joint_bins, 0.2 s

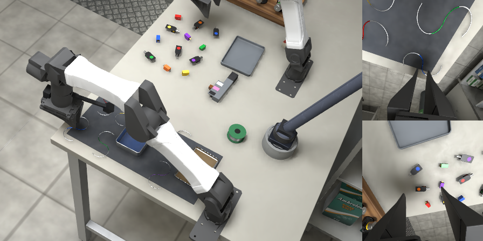R joints 0 26 73 82 89 1, 398 -296 117, -2 2 -100, 2 100 2, 75. L joints 1 58 36 80 90 11, 535 285 37, 10 1 -99, -18 98 -1, 20. Camera -4 918 1231, 20 -55 -81, -87 -48 12

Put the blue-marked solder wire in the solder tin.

128 128 128 128 128 128 255 128 129 126 130 128 128 47
